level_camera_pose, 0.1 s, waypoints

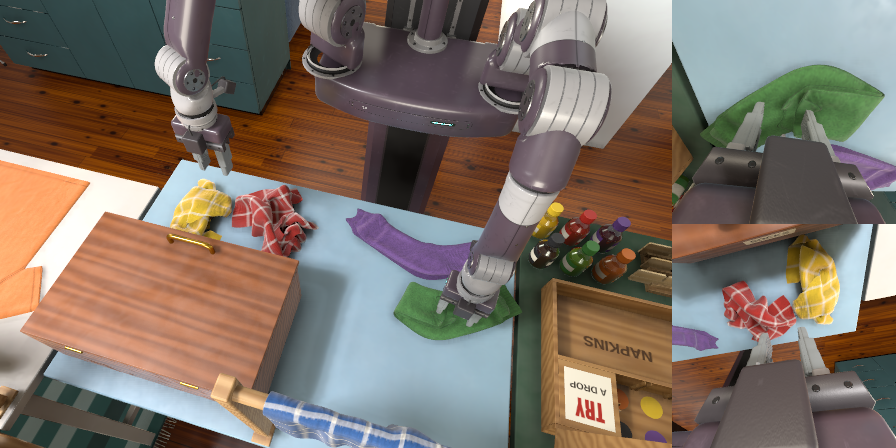R -237 633 555, 0 100 0, -96 0 28, 39. L 268 830 318, 0 100 -1, -90 0 43, 55. Base. Camera 1657, 1 84 55, 100 -1 0
R441658389500600500404500528039 L567708329500600499410500543055 B500500500

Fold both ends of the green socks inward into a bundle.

R441658389500600500404500528040 L568702329500600498410500543055 B501500499
